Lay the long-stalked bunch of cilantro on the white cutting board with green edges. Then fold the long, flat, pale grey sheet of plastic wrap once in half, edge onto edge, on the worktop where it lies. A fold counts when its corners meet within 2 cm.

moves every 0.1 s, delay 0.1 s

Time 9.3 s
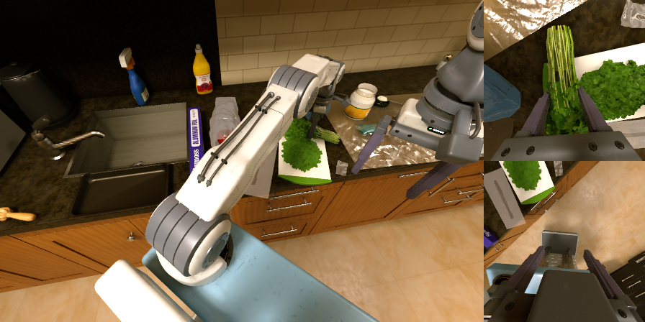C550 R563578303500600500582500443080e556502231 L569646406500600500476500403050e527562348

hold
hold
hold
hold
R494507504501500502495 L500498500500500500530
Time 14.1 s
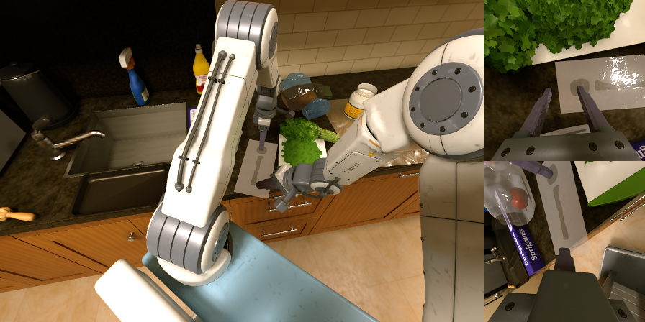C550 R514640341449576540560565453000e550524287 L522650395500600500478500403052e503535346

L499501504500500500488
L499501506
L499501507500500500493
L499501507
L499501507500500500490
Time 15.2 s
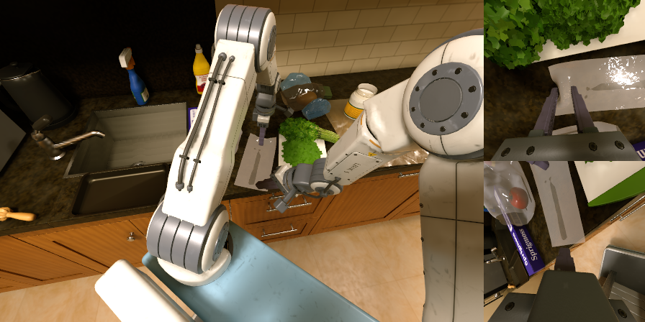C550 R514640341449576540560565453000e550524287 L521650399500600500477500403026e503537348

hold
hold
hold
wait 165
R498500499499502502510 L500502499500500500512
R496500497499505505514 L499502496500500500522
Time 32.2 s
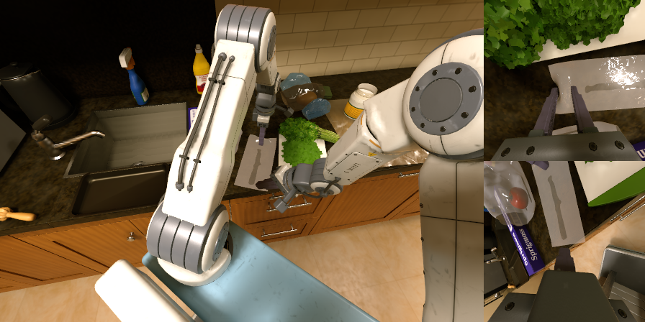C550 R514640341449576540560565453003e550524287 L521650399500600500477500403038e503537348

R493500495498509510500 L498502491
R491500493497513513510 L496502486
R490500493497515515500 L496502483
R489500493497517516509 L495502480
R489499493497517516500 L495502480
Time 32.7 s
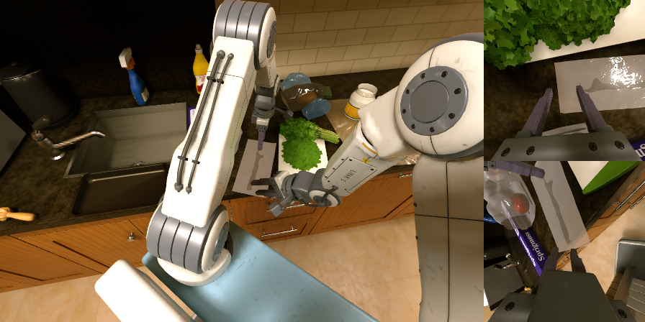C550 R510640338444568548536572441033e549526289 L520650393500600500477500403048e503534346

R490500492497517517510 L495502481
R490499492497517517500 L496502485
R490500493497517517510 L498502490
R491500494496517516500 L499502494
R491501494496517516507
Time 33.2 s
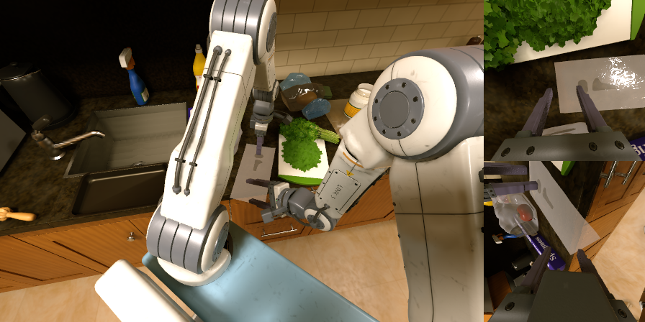C550 R506640336442557558504574432060e545530293 L519650389500600500477500403048e502531344

R493503495497515515500
R494505496498514513500
R496514496499509509500
R496522497499505505500
R497527498
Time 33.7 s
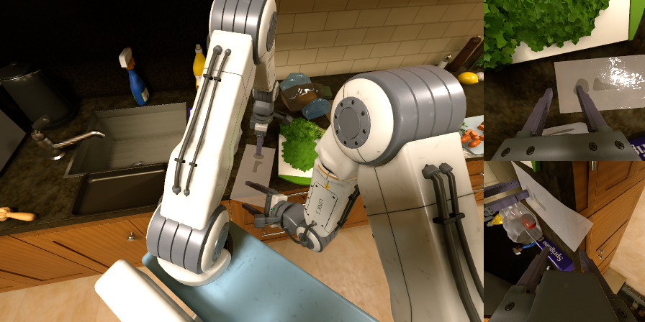C550 R504643334443550565484571431060e539538298 L519650389500600500477500403048e502531343

R498525500
R500518500
hold
hold
R500501500
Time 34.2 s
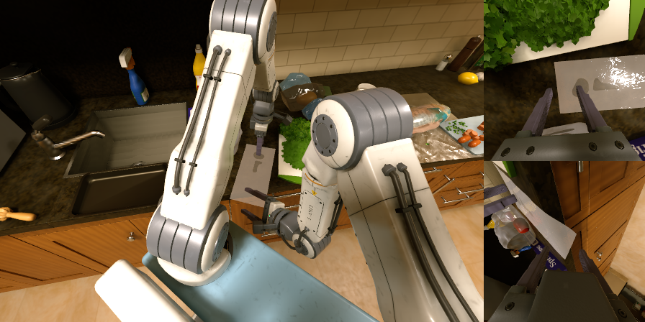C550 R504650334443550565483571431060e537546302 L519650389500600500477500403048e502531343

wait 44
L500500500
L499495500
L499489501499499500492
L498487501495497500500
L498489501491493500490
L497494500486490501500
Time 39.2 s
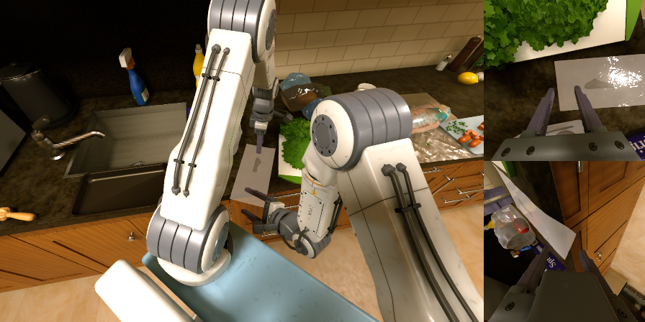C550 R504650334443550565483571431060e537546302 L519647389500600497479497402031e501531343

L497497500482488501490
L497497501480487501500
L496498501480487500491
L496497501480487500500
L496498501480487500495
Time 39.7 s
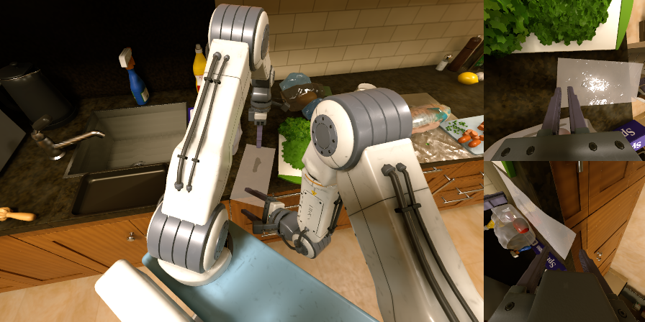C550 R504650334443550565483571431060e537546302 L517646389502596470497470404012e500541352

L497498501481487501500
R500500501500500500506 L498499501482488501495
R502501507 L498502501486491501500
R504502515500499500506 L498505501490494500500
R506502521 L498510501
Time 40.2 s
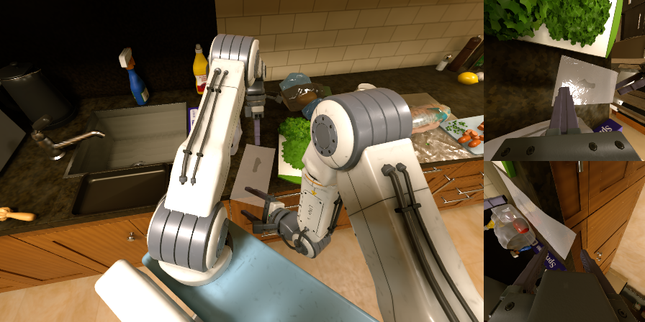C550 R504651336443550565483571431068e538546302 L516646390507586450512450414000e497554359

R506500522500499500487 L500513500497498500500
R503494514500500500500 L500511500499499500500
R501488505500500500481
R499484498
R499484494500500500490
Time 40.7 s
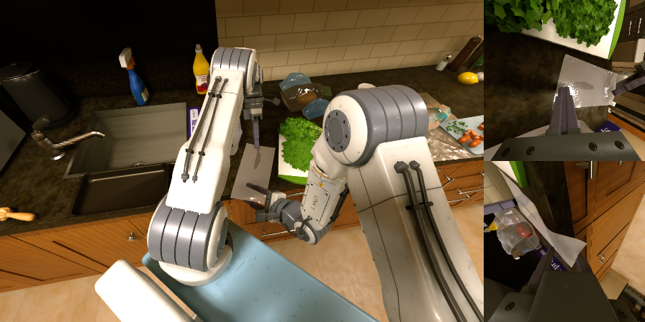C550 R505648341443550565484571431036e541543301 L516649390508585448513447416000e497558361

R499487494500500500480
R499491494500500500474
R498497494
R498501493
hold
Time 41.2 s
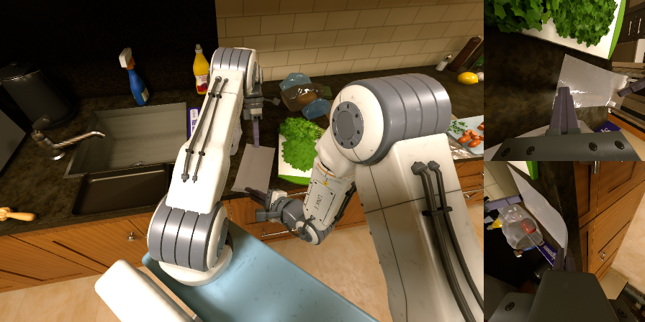C550 R505645339443550565484571431001e541540299 L516649390508585448513447416000e497558361

R499502496
hold
hold
hold
hold
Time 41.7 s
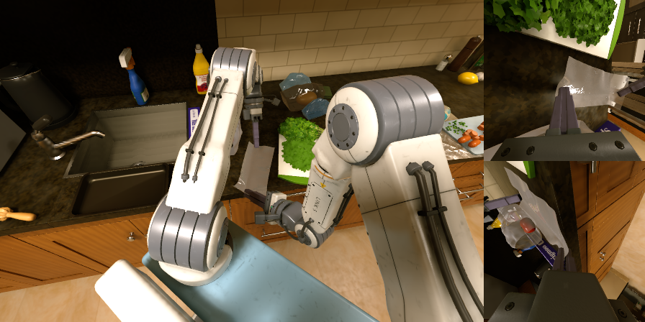C550 R505645338443550565483571432001e540540299 L516649390508585448513447416000e497558361

hold
hold
hold
hold
hold
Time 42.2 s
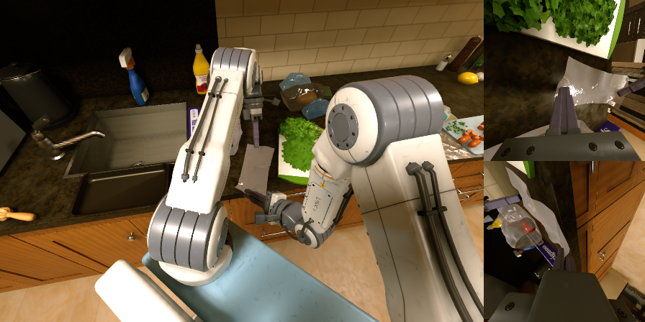C550 R505645338443550565483571432001e540540299 L516649390508585448513447416000e497558361

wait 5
R500496502496500501500
R501491506491500502500
R502483513485499504500
R504477519480499505500
R506474525477499506500
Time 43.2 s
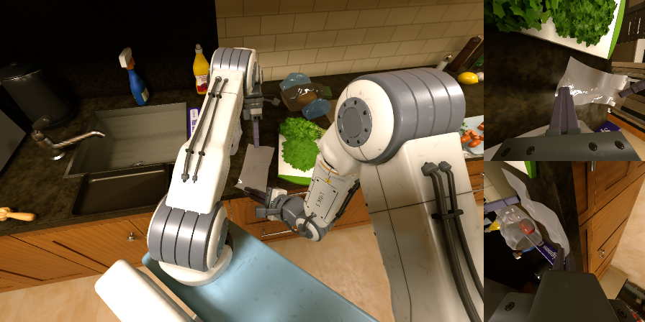C550 R505641341440556558481561423001e544533295 L516649390508585448513447416000e497558361

R508473530476500505500
R510474535476500505500
R511476540476501505500
R513480544477501504500
R514484548478501504500
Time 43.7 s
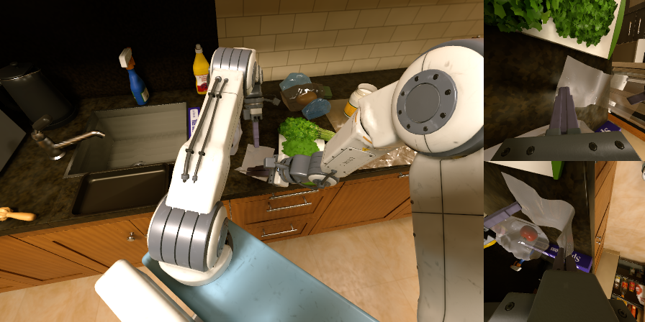C550 R508631355435566538478531408001e552527291 L516649390508585448513447416000e497558361

R514491550480501504500
R514498550481501504500
R513505546486500502500
R512511541491500501500
R510516537
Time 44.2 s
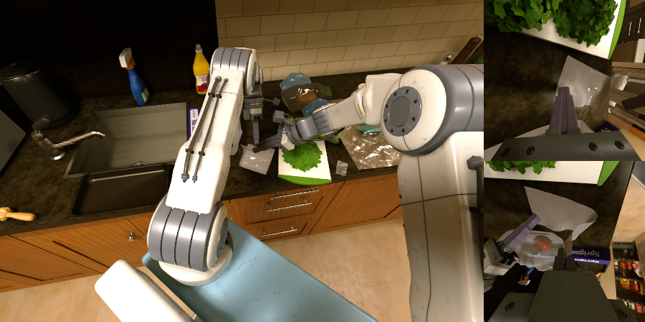C550 R513630374432570522477508403001e556541302 L516649390508585448513447416000e497558361

R508519534
R507520530
R506518526
R504513518
hold
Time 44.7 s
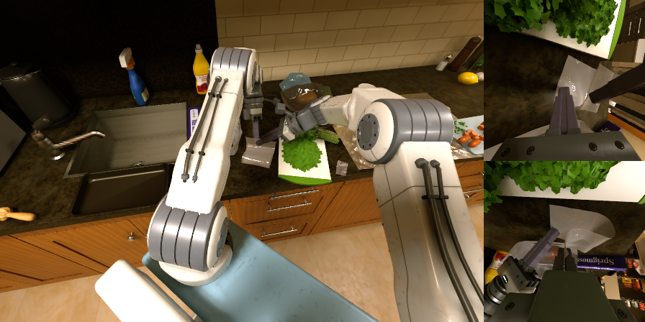C550 R516636385432571521477507403001e558556309 L516649390508585448513447416000e497558361

hold
hold
hold
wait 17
L500497502
R500501500 L499490505
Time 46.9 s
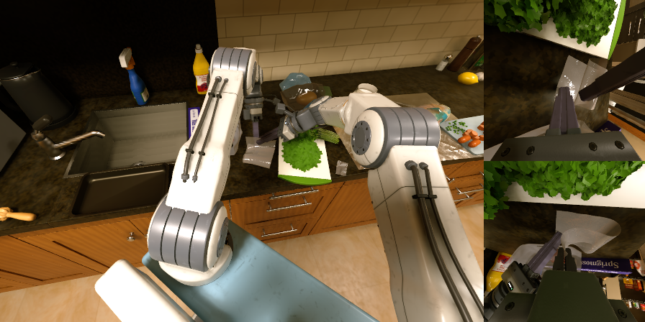C550 R516638387432571521477507403001e558557309 L516649390508585448513447416000e497558361

R500504502500501500500 L498481513
R500508504 L497473520
R501512506500502500500 L496473523
R501515507500502500500 L497477520
R501515506500502500500 L498485513
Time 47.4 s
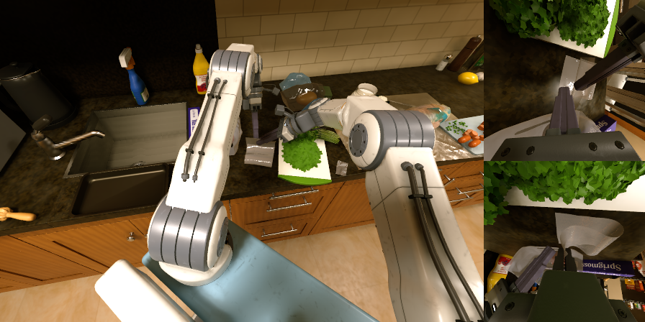C550 R517641389433571523475507403001e558560310 L515639397508585448513448416000e496561362

R501514506
R501513505
R501512504
R501508503
hold
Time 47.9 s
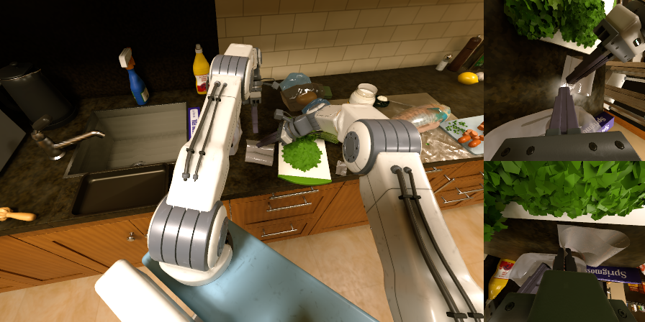C550 R517646390433571523474507404001e558566312 L515638398508585448513448416000e496563362

R500501501
hold
hold
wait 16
R500500500500500500518 L499498500500500500516
R501499501 L498491501503500500500
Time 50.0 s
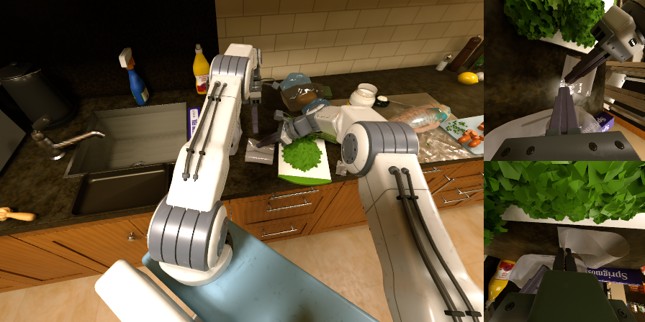C550 R517646391433571523474507404004e558566312 L515638398508585448513448416000e496563362

R501498503500500500534 L496481502505500501540
R501497504 L495470503508500501500
R501496505500500500512 L494463503510500502540
R501494504 L493458504511500502531
R501491502 L493457504512500502536
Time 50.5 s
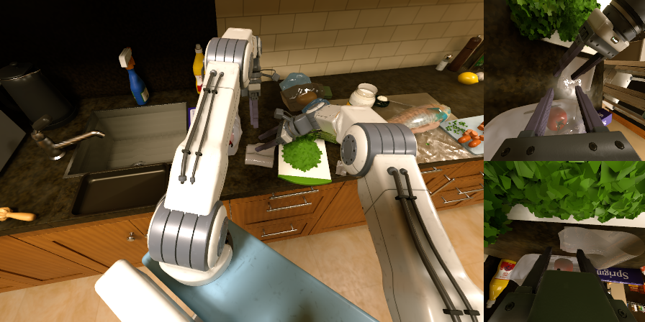C550 R517645392433571523474507404050e558567312 L513627399507590458514457411065e495549357

R501486500 L494461504510500502500
R500481500 L495468503509500501500
R500477499 L497479502
R500473497500500500510
R502469491 L499496500
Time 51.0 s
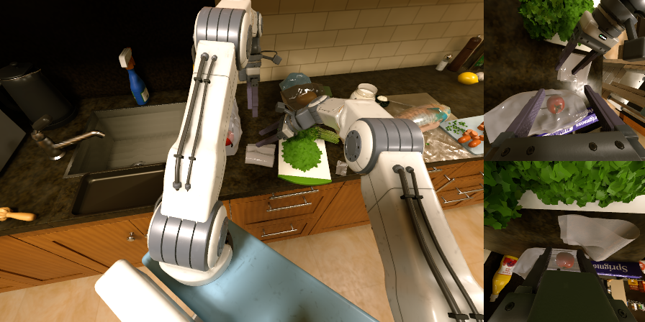C550 R517637392433571523474507404060e558562311 L511615401505595468514468406080e493538351

R503465484500500500515
R505462476
R505460472500500500506
R505466473
R504474478
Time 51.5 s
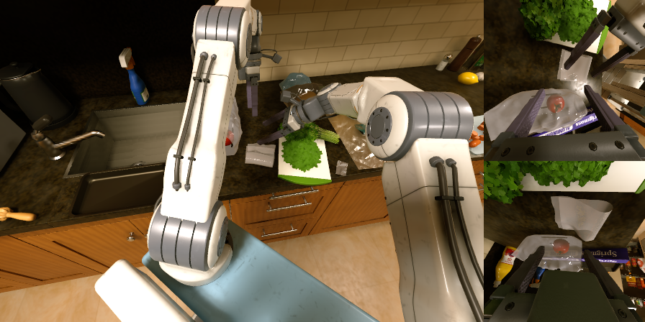C550 R519623384433570524474508404080e559545303 L511615401505595468514467407080e493538351

R502485487
R501492494
hold
hold
hold
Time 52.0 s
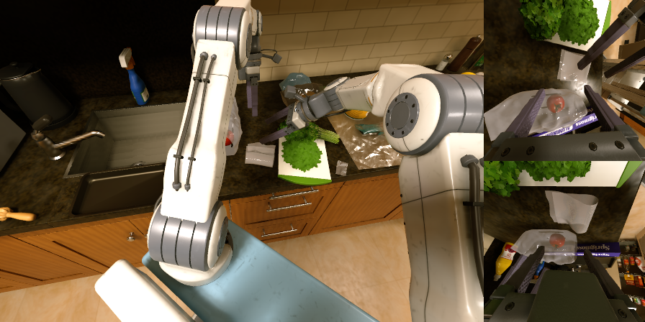C550 R520619380433570523474507404080e559540301 L511615401505595468514467407080e493538351

hold
hold
hold
hold
hold
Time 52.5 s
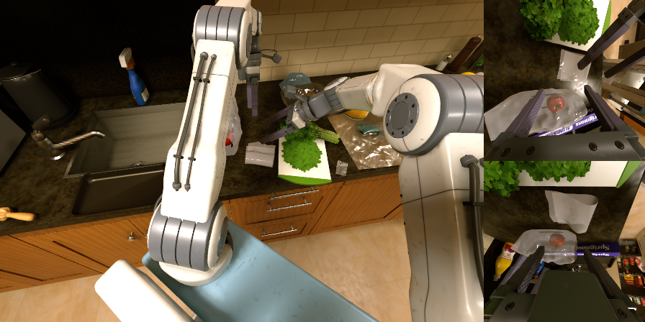C550 R520619380433570523474507404080e559540301 L511615401505595468514467407080e493538351

hold
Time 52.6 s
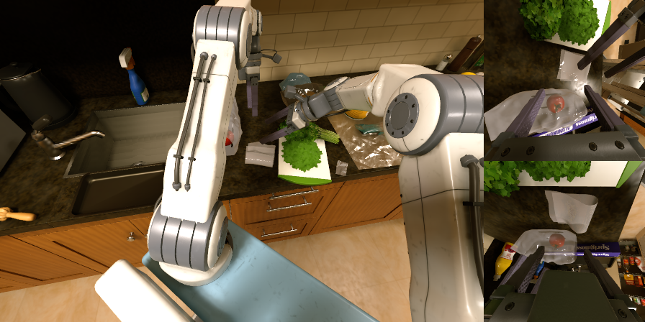C550 R520619380433570523474507404080e559540301 L511615401505595468514467407080e493538351

hold
hold
hold
hold
hold
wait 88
done
